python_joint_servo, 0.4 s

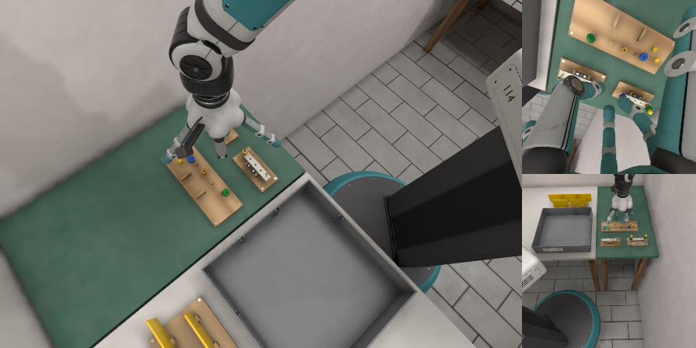R joints 6 47 94 0 39 73, 626 -62 924, 0 -1 -100, 19 -98 0, 27, tips 0 -21 146, 111 -36 131, 13 17 147, -13 17 147, -112 -36 130. Torso joints 790. Camera 560 228 1458, -3 -37 -93, -100 -1 4
arm.servo_j([0.108, 0.825, 1.643, -0.008, 0.675, 1.280])
arm.gripper.move(0.027)
arm.move_thumb(0.000, -0.021, 0.146)
arm.move_index(0.111, -0.036, 0.131)
arm.move_middle(0.013, 0.017, 0.147)
arm.move_ring(-0.013, 0.017, 0.147)
arm.move_little(-0.112, -0.036, 0.130)
torso.move(0.790)

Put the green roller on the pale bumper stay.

arm.servo_j([0.050, 0.904, 1.632, -0.009, 0.607, 1.339])
arm.move_index(0.112, -0.037, 0.129)
arm.move_middle(0.013, 0.018, 0.147)
arm.move_ring(-0.012, 0.018, 0.147)
